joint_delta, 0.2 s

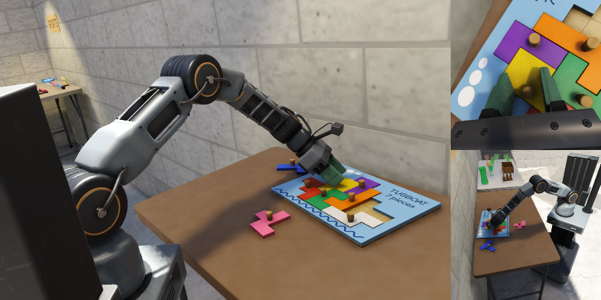R joints 36 57 73 -57 47 -73, 486 -450 40, -16 -65 -75, -97 23 0, 38. Torso joints 448. Base. Camera -474 -359 502, 92 18 -34, 13 -98 -16

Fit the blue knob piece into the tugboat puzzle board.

R500497501502501497500 B500500500
